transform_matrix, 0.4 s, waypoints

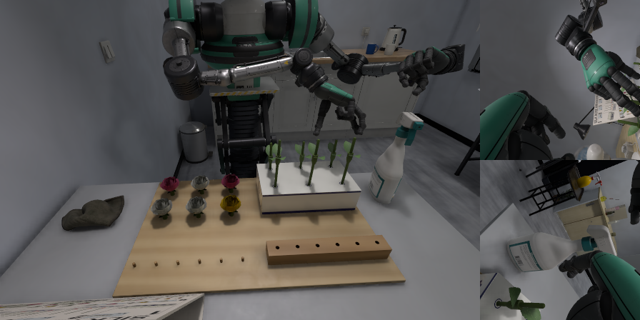R 407 229 986, 49 -3 -87, 13 99 4, 96, tips 15 -12 123, 24 106 124, 6 106 125, -10 40 66, -22 39 59. L 426 387 1108, 72 -52 -45, 25 81 -53, 10, tips 15 -29 124, 15 -65 125, 6 -43 74, -10 -40 66, -22 -39 59. Base. Camera 961 -97 1272, -84 6 -54, 9 100 -3
right matrix: -0.862 0.133 0.489 0.407 0.135 0.990 -0.033 0.229 -0.488 0.037 -0.872 0.986; gripper: 0.096; thumb: 0.015 -0.012 0.123; index: 0.024 0.106 0.124; middle: 0.006 0.106 0.125; ring: -0.010 0.040 0.066; little: -0.022 0.039 0.059
left matrix: -0.643 0.248 0.724 0.426 -0.274 0.809 -0.520 0.387 -0.715 -0.533 -0.452 1.108; gripper: 0.010; thumb: 0.015 -0.029 0.124; index: 0.015 -0.065 0.125; middle: 0.006 -0.043 0.074; ring: -0.010 -0.040 0.066; little: -0.022 -0.039 0.059
base: 0.000 0.000 0.000

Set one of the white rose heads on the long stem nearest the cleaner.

right matrix: -0.862 0.134 0.489 0.400 0.135 0.990 -0.033 0.162 -0.488 0.038 -0.872 0.989; gripper: 0.073; thumb: 0.015 0.002 0.125; index: 0.024 0.093 0.126; middle: 0.006 0.089 0.125
left matrix: -0.643 0.248 0.724 0.426 -0.274 0.809 -0.520 0.387 -0.715 -0.533 -0.453 1.108; little: -0.021 -0.040 0.058
